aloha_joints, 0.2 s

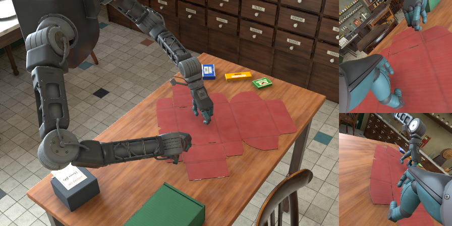R joints 23 58 -53 100 98 -45 -67, 423 -202 828, 3 14 -99, 17 97 15, 28, tips 17 18 106, 16 77 107, 6 44 74, -10 40 66. L joints 32 28 -63 95 37 -50 7, 481 11 815, 0 1 -100, -64 77 0, 28, tips 17 -18 106, 16 -77 107, 6 -44 74, -10 -40 66. Torso joints 426. Base. Camera 597 -1230 1914, -15 75 -65, 99 16 -5
[0.564, 0.493, -1.108, 1.652, 0.642, -0.874, 0.118, 0.29, 0.017, -0.018, 0.106, 0.016, -0.077, 0.107, 0.006, -0.044, 0.074, -0.010, -0.040, 0.066, 0.400, 1.007, -0.927, 1.743, 1.713, -0.789, -1.177, 0.29, 0.017, 0.018, 0.106, 0.016, 0.077, 0.107, 0.006, 0.044, 0.074, -0.010, 0.040, 0.066, 0.426, 0.000, 0.000, 0.000]

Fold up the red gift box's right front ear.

[0.561, 0.490, -1.117, 1.637, 0.638, -0.858, 0.119, 0.29, 0.016, -0.017, 0.106, 0.016, -0.077, 0.107, 0.006, -0.044, 0.074, -0.010, -0.040, 0.066, 0.392, 1.000, -0.928, 1.728, 1.716, -0.783, -1.195, 0.29, 0.017, 0.018, 0.106, 0.016, 0.077, 0.107, 0.006, 0.044, 0.074, -0.010, 0.041, 0.066, 0.425, 0.000, 0.000, 0.000]
